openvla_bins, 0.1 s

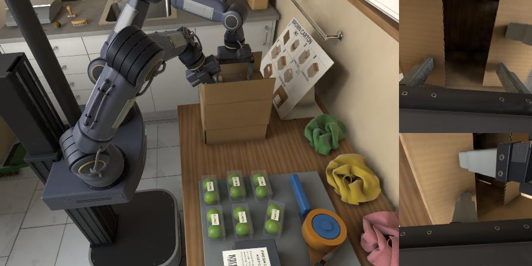R 64 -154 962, 54 56 62, 84 -43 -34, 0. L 125 -205 1005, 6 71 70, -100 9 -1, 109. Base. Camera 1657, -5 -71 -71

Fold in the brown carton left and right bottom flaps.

128 128 128 128 128 128 0 128 131 132 128 128 128 254 128 128 128
